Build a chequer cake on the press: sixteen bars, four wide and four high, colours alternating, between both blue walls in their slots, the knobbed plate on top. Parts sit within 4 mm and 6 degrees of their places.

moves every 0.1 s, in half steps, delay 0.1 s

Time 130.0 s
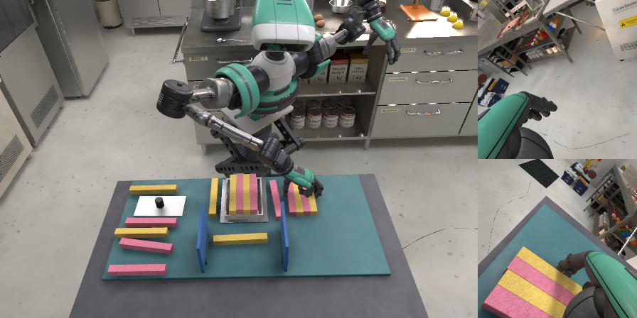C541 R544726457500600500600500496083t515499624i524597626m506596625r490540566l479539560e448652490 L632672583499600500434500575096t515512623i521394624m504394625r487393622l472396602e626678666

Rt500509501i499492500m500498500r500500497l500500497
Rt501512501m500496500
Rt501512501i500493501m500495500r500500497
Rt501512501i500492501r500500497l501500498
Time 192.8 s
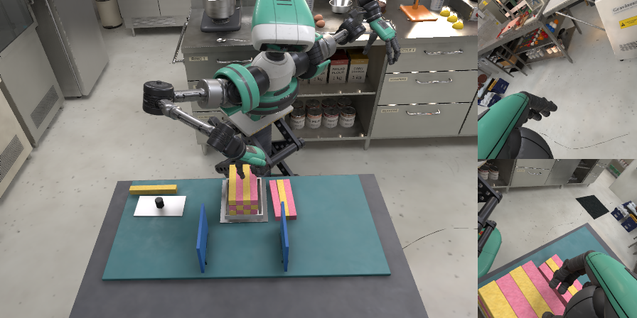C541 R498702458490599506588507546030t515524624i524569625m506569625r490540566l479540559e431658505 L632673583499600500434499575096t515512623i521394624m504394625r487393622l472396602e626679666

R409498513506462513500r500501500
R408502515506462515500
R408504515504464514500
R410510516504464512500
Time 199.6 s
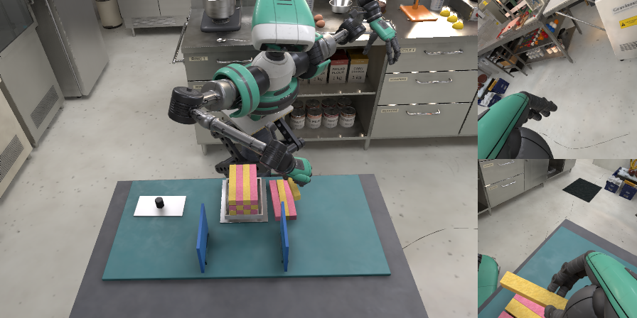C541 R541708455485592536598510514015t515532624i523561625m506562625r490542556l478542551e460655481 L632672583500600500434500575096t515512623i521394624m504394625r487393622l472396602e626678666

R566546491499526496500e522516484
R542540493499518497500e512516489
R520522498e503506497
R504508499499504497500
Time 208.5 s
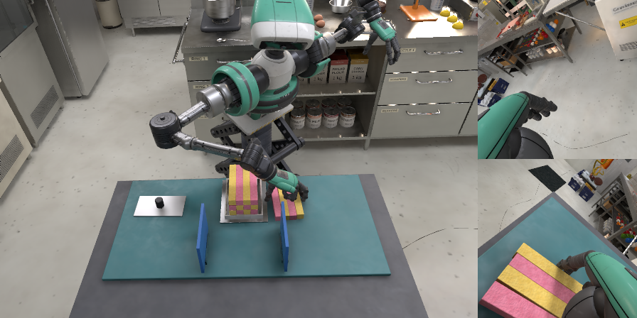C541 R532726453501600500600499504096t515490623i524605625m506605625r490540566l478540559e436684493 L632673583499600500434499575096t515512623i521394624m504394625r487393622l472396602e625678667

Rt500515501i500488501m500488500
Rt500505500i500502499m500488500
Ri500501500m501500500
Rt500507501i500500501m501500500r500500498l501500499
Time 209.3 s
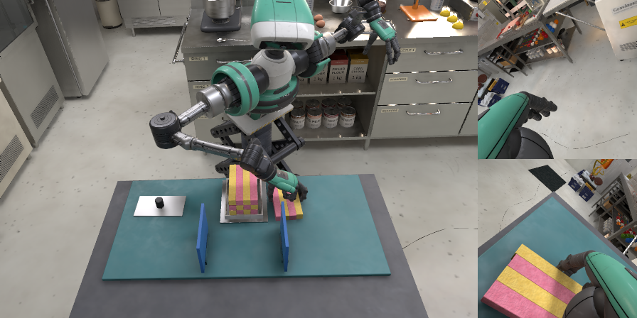C541 R532727453501600500600499504081t515502625i524598626m506598625r490540563l479540557e436684493 L632672583500600500434500575096t515512623i521394624m504394625r487393622l472396602e625678667

Ri499494500l500500498
Rr500500497l500501498
Ri500496500r500500497l501501498
R500496500l500501498
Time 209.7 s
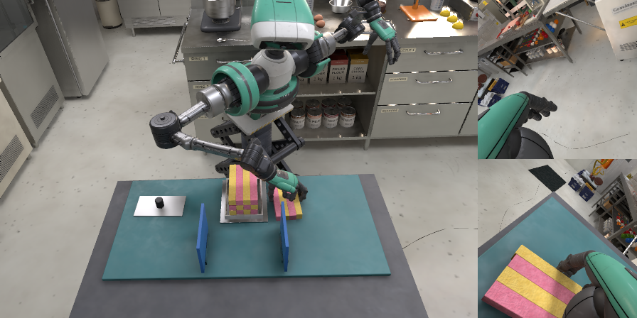C541 R532726453500600500600500504078t515503625i523595625m506596625r490540560l479540554e436684493 L632672583500600500434500575096t515512623i521394624m504394625r487393622l472396602e625678667

R500484500t501510500r500501497l500501498
R497464501t501511500i500496501m499494500l500500498
R491438501l500501498
R485420501499502502500i500495501r499501499
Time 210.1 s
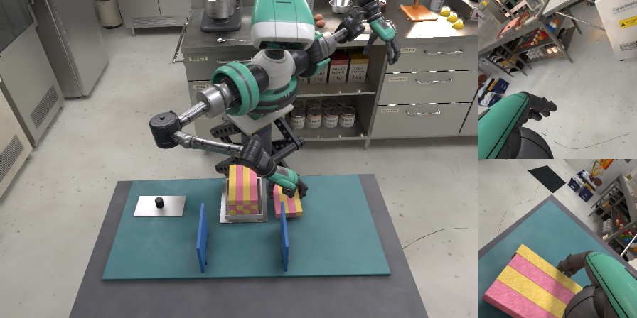C541 R531719453501600500600499504077t516504625i524596626m506596625r490541557l479541552e436683493 L632673583499600500434499575096t515512623i521394624m504394625r487393622l472396602e625678667

R472410501t500510500
R457410502500502500500r500502499
R429432503500504500500r500502499
R407458506502506501500m500494500
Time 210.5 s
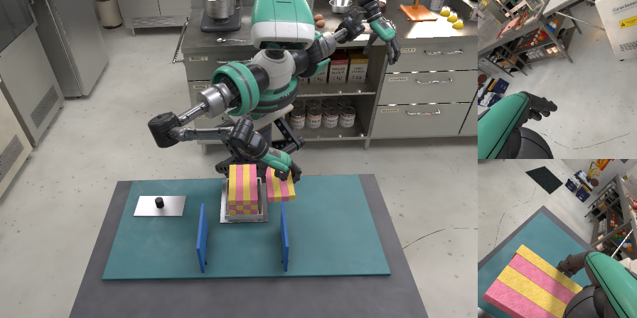C541 R521702453501600499600500502077t516504625i524596626m506595625r490543556l478542551e434686495 L632673583499600500434499575096t515512623i521394624m504394625r487393622l472396602e625678667

R396474507502506501500t499510500
R401482506501504503500e482544534
R420494504501504503500e486530529
R444504504
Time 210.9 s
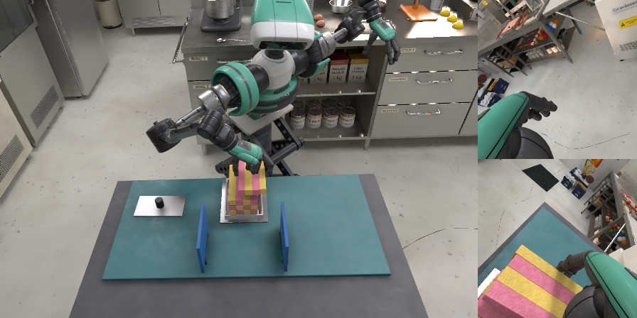C541 R501698454501600499600499498077t515503625i524595626m506595625r490543556l478542551e430697502 L631672583499600500434500575096t515512623i521394624m504394625r487393622l472396602e625678667

R472506503t500511500
R491502501501500503500
hold
Rt501510500
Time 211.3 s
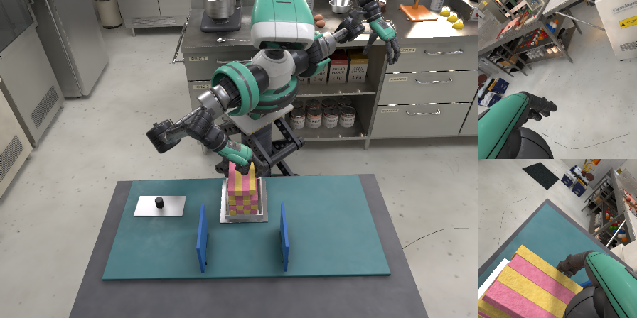C541 R497699455500600500600500497077t515504625i524595626m506595625r490543556l478542551e429699504 L632672583499600500434500575096t515512623i521394624m504394625r487393622l472396602e625678667

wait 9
Rt500510500
hold
hold
hold
R500510500499498496500
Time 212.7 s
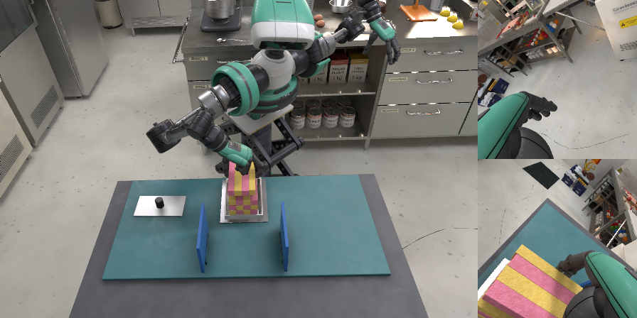C541 R497699455500600500600500497077t515503624i524595626m506595625r490543556l478542551e429698504 L632672583500600500434500575096t515512623i521394624m504394625r487393622l472396602e625678667

R500520500498498493500
R497522501
R497516501
R500508500
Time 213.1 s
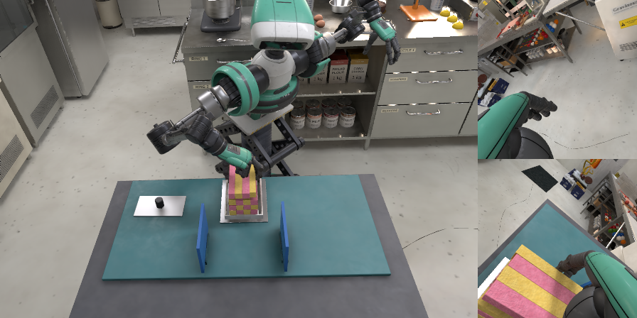C541 R497703455503600499600497498077t515503624i524595626m506595625r490543556l478542551e429702506 L632672583500600500434500575096t515512623i521394624m504394625r487393622l472396602e625678667

hold
hold
R500498500501500498500
hold
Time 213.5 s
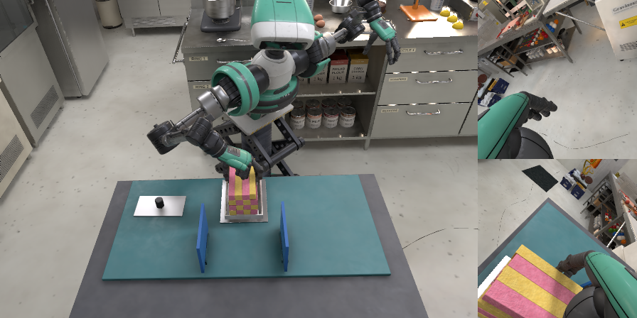C541 R497703455503600499600497498077t515503624i524595626m506595625r490543556l478542551e429702506 L632672583500600500434500575096t515512623i521394624m504394625r487393622l472396602e625678667

hold
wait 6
R501500503t500507500i500497500m500496500
Rt500502500i500499500m500499500
R502500501t500499500i500501500m500501500
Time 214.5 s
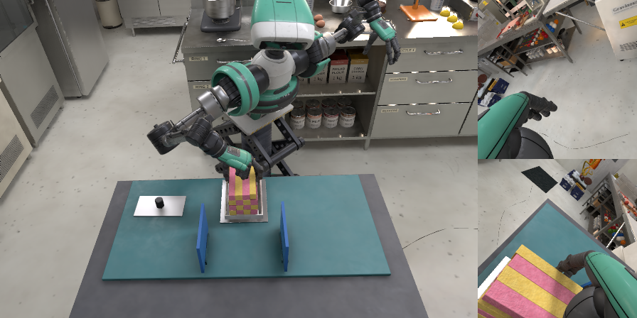C541 R497704455503600500600497498078t515503624i524596626m506596625r490543556l478542551e429702507 L632672583500600500434500575096t515512623i521394624m504394625r487393622l472396602e625678667

Rt500499500i500502500m500502500
Rt500499500i500502500m500502500
R499498502t500498500i500502500m500502500
R499488502t500491500i500504500m500506500r500499502l500499501
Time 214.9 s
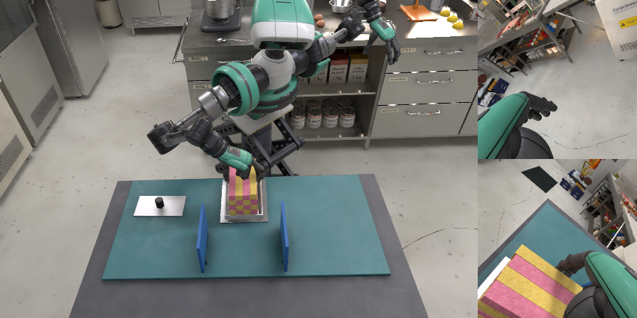C541 R498704455503600500600497498084t515500624i524599625m506598625r490543556l478542551e429702507 L632672583500600500434500575096t515512623i521394624m504394625r487393622l472396602e625678667

R500476500t500488499i500506499m500509500r500496503l501497503
R500466500t500491499i500505499m500506500r500499505l500499504
R500464500t500497499i500503499m500501500r500499504l500499503
R500476500i500501500r500502505l500501504
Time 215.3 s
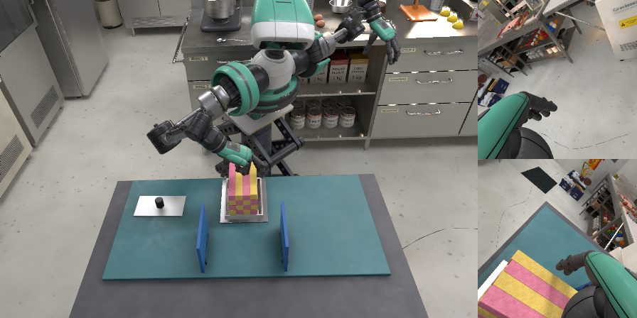C541 R498698455503600500600497498096t515489623i524605625m506606625r490541560l478540554e429700505 L632672583500600500434500575096t515512623i521394624m504394625r487393622l472396602e625678667

Ri500499500r500499505l501499505
hold
Rr500499503
R500496500
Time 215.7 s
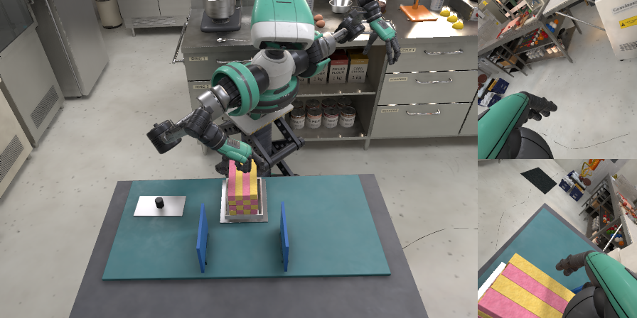C541 R498696455503600500600497498096t515489623i524604625m506604625r490540565l479539559e430699504 L632672583500600500434500575096t515512623i521394624m504394625r487393622l472396602e625678667

R500482500
R499464502
R499440502
R499424504
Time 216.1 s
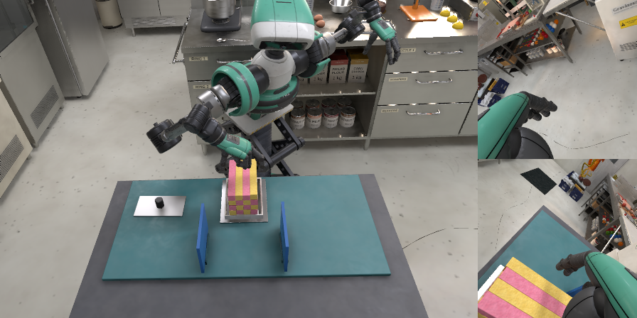C541 R498691455503600500600497498096t515489623i524604625m506604625r490540566l479539559e430697502 L632672583500600500434500575096t515512623i521394624m504394625r487393622l472396602e625678667

R501428504
R501442504
R499466504
hold
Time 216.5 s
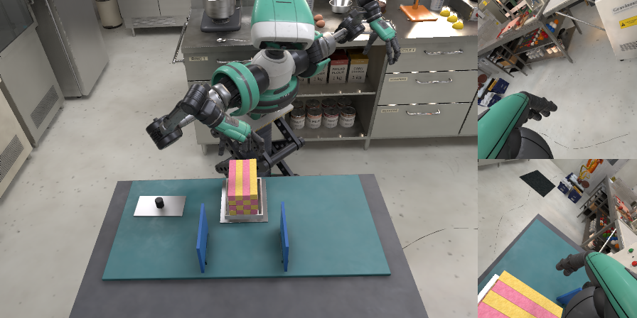C541 R498677456504600499600496498096t515489623i524604625m506604625r490540566l479539559e433689497 L632672583500600500434500575096t515512623i521394624m504394625r487393622l472396602e625678667

R500500500
hold
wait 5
R501502498
R501504496503500499500
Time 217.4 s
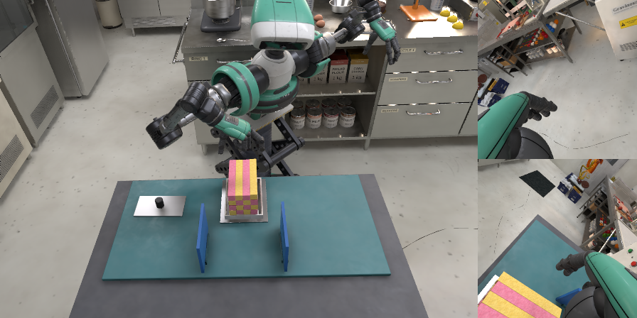C541 R498677456503600500600497498096t515489623i524604625m506604625r490540566l479539559e433688497 L632672583500600500434500575096t515512623i521394624m504394625r487393622l472396602e625678667

R502504494503500497500
R504504493504498495500
R505506491506498496500e506506494
R506506489506500496500e510510491
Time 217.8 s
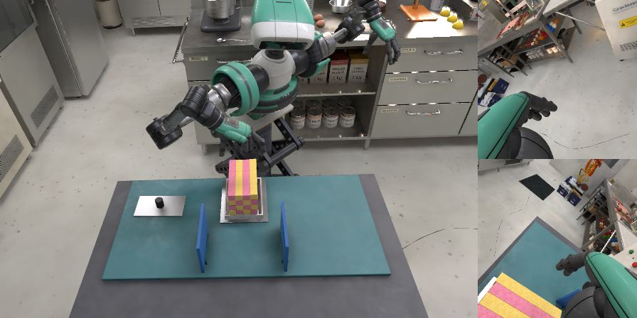C541 R499678454506600503600494499096t515489623i524604625m506604625r490540566l479539559e433689496 L632672583500600500434500575096t515512623i521394624m504394625r487393622l472396602e625678667

R508508488506500494500e510508491
R510508489508498494500e509510492
R511510487508498494500e512510489
R513510486506498494500e512510489
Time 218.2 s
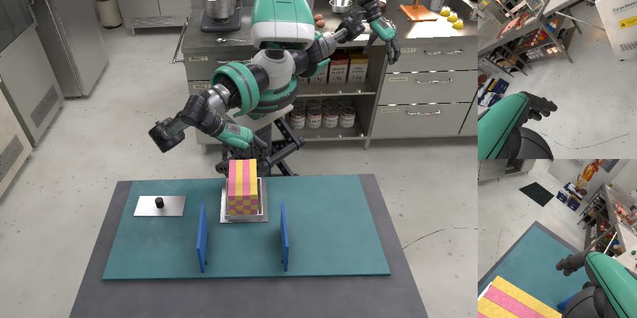C541 R500679452509599508600491499096t515489623i524604625m506604625r490540566l479539559e435690494 L632672583500600500434500575096t515512623i521394624m504394625r487393622l472396602e625678667

R516512484508498494500e512508489
R518512485509498492500e515508486
R520510486509496492500e515506486
R522510484508496494500e519504483
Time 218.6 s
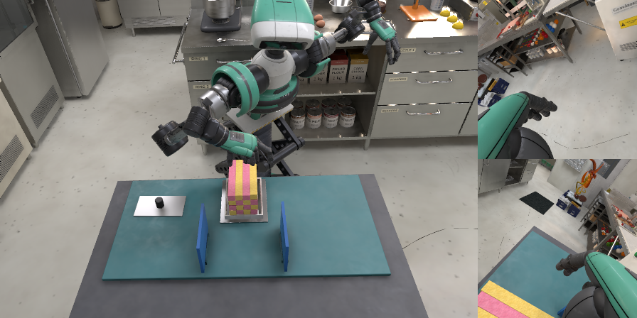C541 R505682449515598516599485501096t515489623i524604625m506604625r490540566l479539559e439692491 L632673583500600500434500575096t515512623i521394624m504394625r487393622l472396602e625678667

R527510484508496494500e521504482
R529510484508496494500e521504482
R529508483506496496500e520502484
R530508481503496497500e524500481
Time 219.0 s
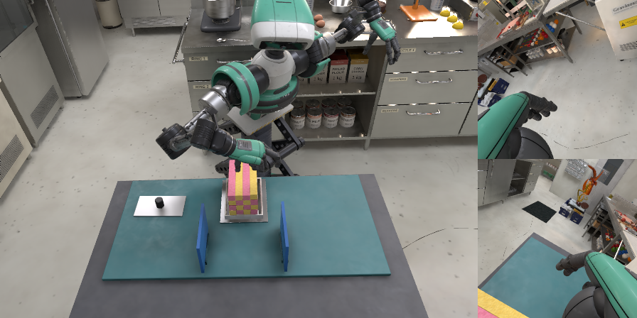C541 R510684446517596522598482502096t515489623i524604625m506604625r490540566l479539559e442692488 L632673583500600500434500575096t515512623i521394624m504394625r487393622l472396602e625678667

R531506479501496498500e523496483
R532506479501496498500e525496481
R532504479500496500500e523488483
R531504479497496501500e520482484
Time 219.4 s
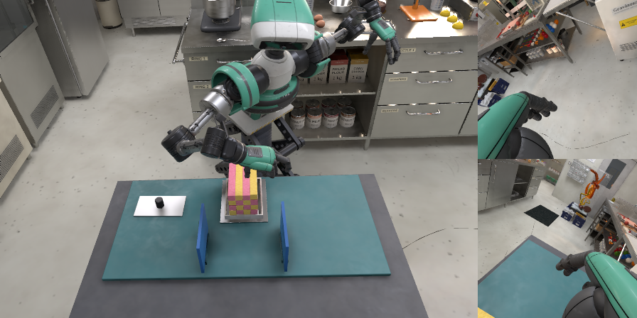C541 R517686441517596524598481506096t515489623i524604625m506604625r490540566l479539559e449691483 L632672583500600500434500575096t515512623i521394624m504394625r487393622l472396602e625678667

R528500480496496501500e520482486
R528498480495498502500e520480486
R524498479495498502500e517474487
R520494479494500504500e517474489
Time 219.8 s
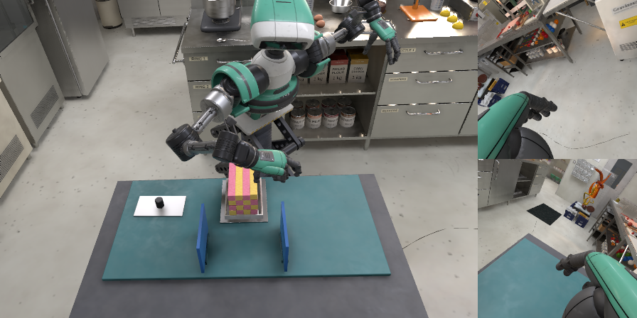C541 R523686437515597522598483508096t515489623i524604625m506604625r490540566l479539559e452687480 L632673583500600500434499575096t515512623i521394624m504394625r487393622l472396602e625678667

R518492479494500506500e516472491
R513492479492502506500e513474492
R510490478492502506500e510472495
R505488479492502506500e510468495
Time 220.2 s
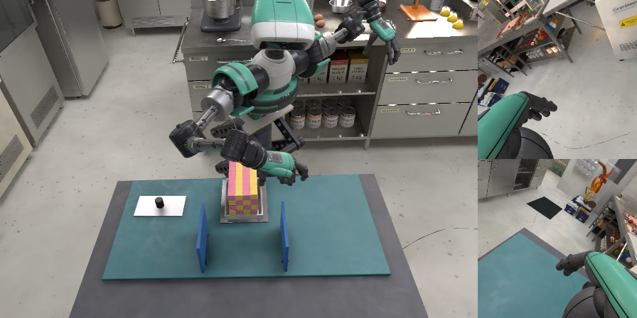C541 R526685432511598517599487509096t515489623i524604625m506604625r490540566l479539559e456682478 L632672583500600500434499575096t515512623i521394624m504394625r487393622l472396602e625678667

R501488479492504506500e508472496
R497486478492504506500e504472501
R493486478492506506500e502472501
R490484480492506506500e499472502
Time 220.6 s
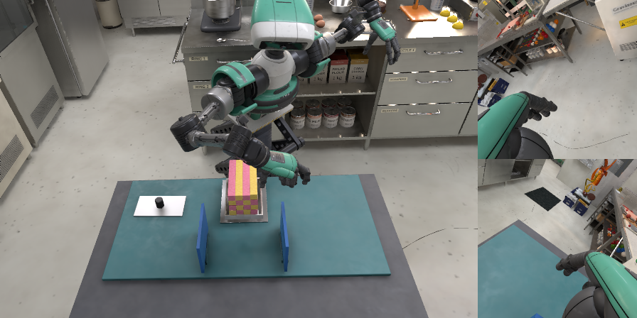C541 R525682426507599510600493506096t515489623i524604625m506604625r490540566l479539559e458674477 L632672583500600500434500575096t515512623i521394624m504394625r487393622l472396602e625677667

R488486479492506506500e502478501
R488484481492506506500e501478503 Le500502500
R487486483492504506500e500480506
R486486487494504504500e501478504
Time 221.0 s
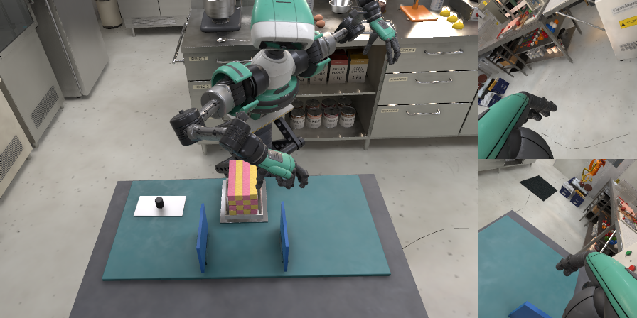C541 R523679422503600505600497502096t515489623i524604625m506604625r490540566l479539559e458670478 L632673583500600500434500575096t515512623i521394624m504394625r487393622l472396602e625678667

R487488487494504504500e498486506
R487488489495504502500e499488504
R489490490495504502500e499490502
R490494492e499494502
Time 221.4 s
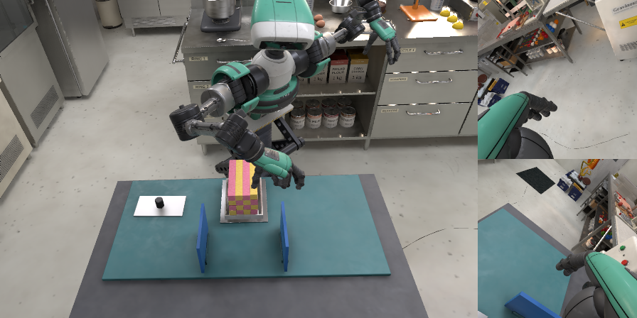C541 R520677419501600501600499499096t515489623i524604625m506604625r490540566l479539559e458666479 L632673583499600500434499575096t515512623i521394624m504394625r487393622l472396602e625678667

R495494496497502501500e496492505
R496498499e497496501
R498498499
hold
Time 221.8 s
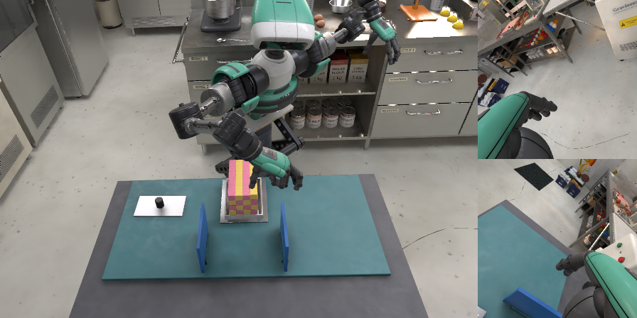C541 R519676418500600500600500498096t515489623i524604625m506604625r490540566l479539559e458665479 L632672583500600500434500575096t515512623i521394624m504394625r487393622l472396602e625678667

hold
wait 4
R502498501
hold
hold
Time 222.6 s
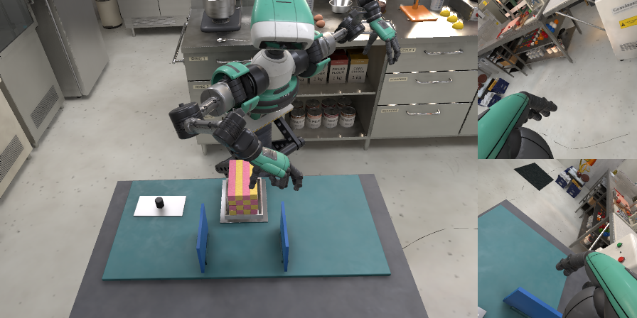C541 R519676418500600500600500498096t515489623i524604625m506604625r490540566l479539559e458665479 L632672583500600500434500575096t515512623i521394624m504394625r487393622l472396602e625678667

hold
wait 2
R506520489t500509501i500493501m500496500e509514492 Le508510490
R515542475t500514501i500487501m500490500
R524566460t500515501i500486501m500488500
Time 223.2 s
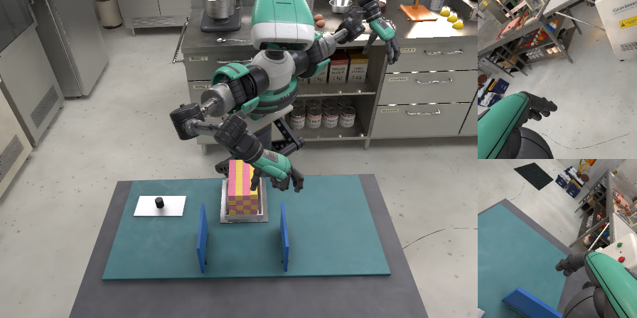C541 R520681416500600500600500498087t515497624i524597626m506600625r490540566l479539559e460667478 L631673583499600500434499575096t515512623i521394624m504394625r487393622l472396602e626679666

R530572455t500513500i500489500m500488500
R523570464500502500500t500513500i500489500m500488500
R515550475t500514500i500490500m500488500
R506528487t500513500i500489500m500488500
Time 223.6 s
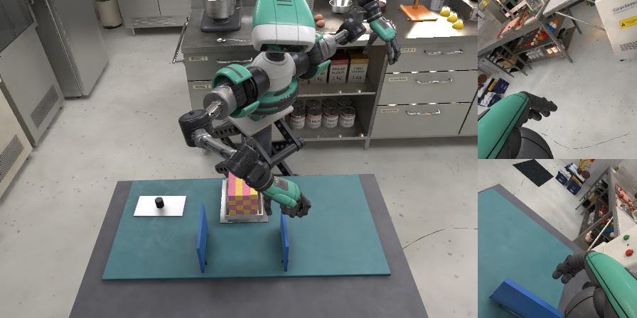C541 R525693408500600500600500498060t515511624i524584626m506587625r490540566l479539559e465670475 L632672583500600500434500575096t515512623i521394624m504394625r487393622l472396602e626679665

Rt500510500i500488500m500488500
R500500500t500509500i500488500m500488500
Rt500507500i500494500m500489500
Rt500502500i500495500m500495500
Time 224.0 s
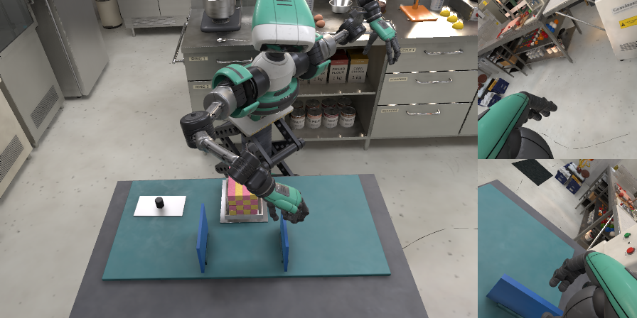C541 R526696407500600500600500497030t515525624i524569626m506570625r490540566l479539559e465671475 L632672583500600500434500575096t515512623i521394624m504394625r487393622l472396602e626679666

Ri500498500
R500500500t500503499i499495499m500498499r500500499
R500516500501500498500t500499500i500498500m500499500r500499500
R500536500t500504499i500497499m500497499r500500499
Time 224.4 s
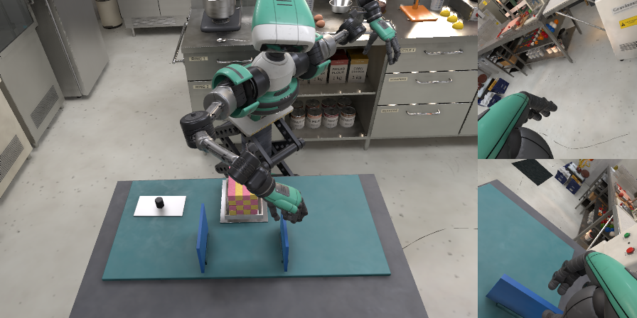C541 R526697407500600500600500497025t515527624i523565625m506567625r490540566l479539559e465671475 L632672583499600500434500575096t515512623i521394624m504394625r487393622l472396602e626679666

R500538500t500507498i500497499m500496499r500500497l500500498
R500526500t500499500i500501500m501500500r500501500l500500501
R499512502t500502500i499500500m500499500l500500499
Rt500497502i500503501m500502501r500500502l500500501
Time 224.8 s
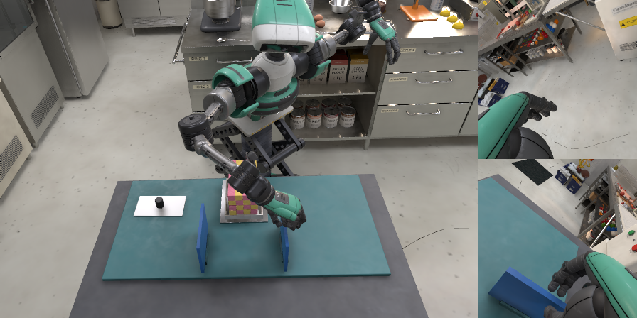C541 R526703407501600500600499497021t515529623i524564625m506565625r490540565l479539559e464673475 L632672583499600500434499575096t515512623i521394624m504394625r487393622l472396602e626679666

Rt500499501
hold
Rt500502500i500498500m500499500
R500500500t500506500i500494500m500495500
R500502500
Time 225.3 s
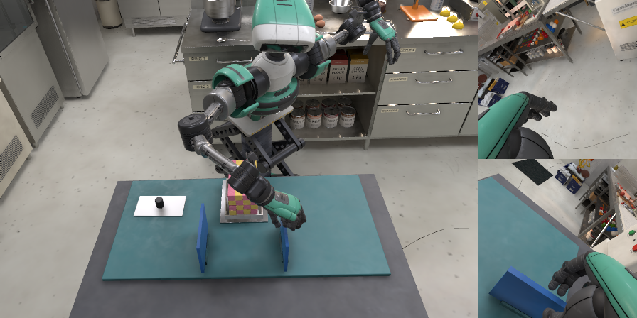C541 R526703407501600500600499497022t515529625i524565626m506566625r490540566l478539559e463674475 L632672583500600500434500575096t515512623i521394624m504394625r487393622l472396602e626679666

Rt500505500i500494500m500495500
Rt500505500i500494500m500495500
Rt500504500i500494500m500495500
Rt500505500i500494500m500495500
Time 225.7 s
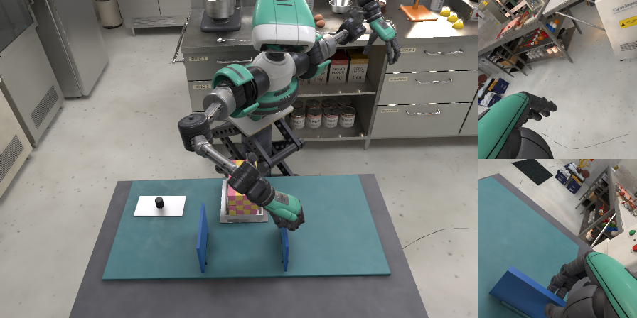C541 R526703407501600500600499497008t515535625i524558626m506559625r490540566l478539559e463674475 L632672583500600500434500575096t515512623i521394624m504394625r487393622l472396602e626679666

Rt499500500i500498500m500495500
Ri500499499m500495500
Rt500506498i499496498m500499499
Rt501514496i499493498m500498498r500500498l501500499
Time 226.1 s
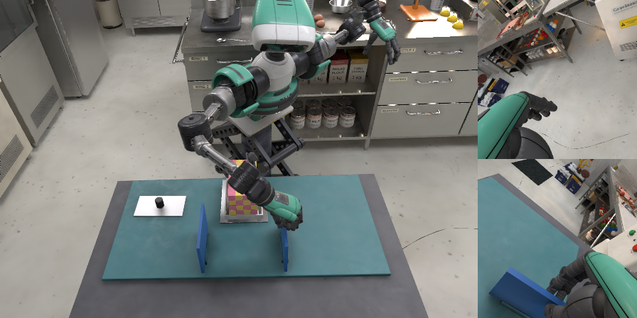C541 R526703407501600500600499497006t515534625i524555626m506555626r490540566l478539559e463674475 L632672583500600500434500575096t515512623i521394624m504394625r487393622l472396602e626679666

R500494500t502520493i498491497m500495496r500500497l501500497
R500488500t502520493i498489496m499493496
R500480500m499492496r500500497
R499474502r500500497l501500498
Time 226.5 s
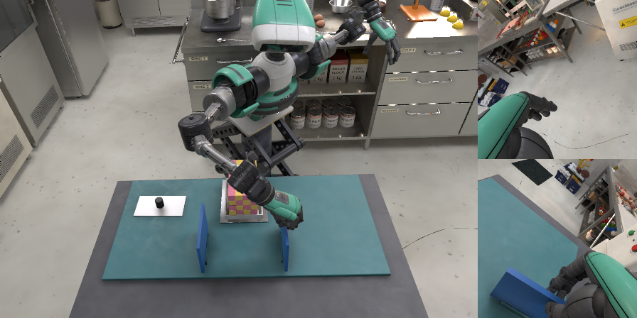C541 R526702407501600500600499497003t515537625i524555626m506555625r490540563l479539557e463673475 L632672583499600500434499575096t515512623i521394624m504394625r487393622l472396602e626679666

R500470506l501501498e499484502
R497468514r500500497l500501498
R495470534l500500498
R489478557502500501500r500500497l500500498
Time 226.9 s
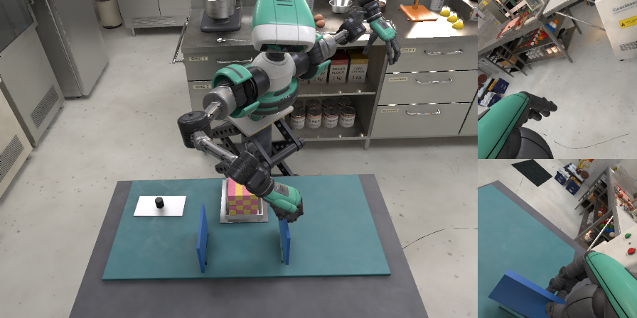C541 R525695411500600500600500497003t515537625i525554626m506556625r490540560l479540554e461671476 L632673583499600500434499575096t515512623i521394624m504394625r487393622l472396602e626679665

R484482571504500501500
R485486575
R486486578504500501500t503519493r499501498l500501499
R486488578
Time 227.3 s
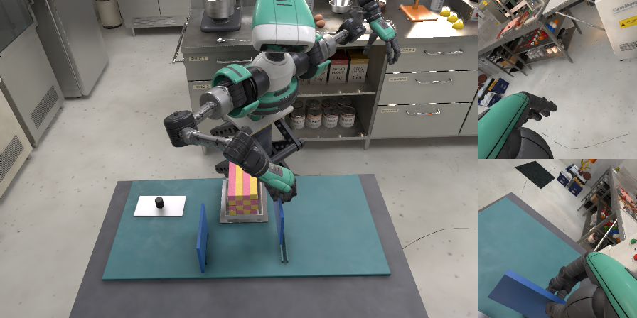C541 R523693424500600501600500497003t515537625i525554626m506556625r491540558l479540553e452673481 L632672583499600500434499575096t515512623i521394624m504394625r487393622l472396602e626679665

R484490577504500501500
R483490579503500503500r500502499l500501499
R483490579503500503500
R485494575504500501500
